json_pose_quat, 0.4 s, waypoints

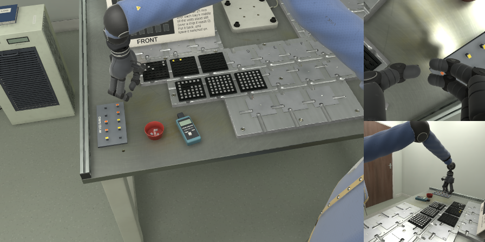R 920 -2 60, -1 0 -100, -8 100 0, 13, tips 0 -18 159, 15 17 160, -15 17 160. Base. Camera 195 644 1046, 39 -50 -77, -82 -58 -3
{"arm": {"position": [0.920, -0.002, 0.060], "rotation": [0.006, 0.039, -0.999, 0.001], "gripper": 0.013, "thumb": [0.000, -0.018, 0.159], "index": [0.015, 0.017, 0.160], "middle": [-0.015, 0.017, 0.160]}, "base": [0.000, 0.000, 0.000]}

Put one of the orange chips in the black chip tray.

{"arm": {"position": [0.932, 0.120, 0.051], "rotation": [0.001, 0.262, -0.965, -0.003], "thumb": [0.000, -0.019, 0.158], "index": [0.015, 0.018, 0.160]}}
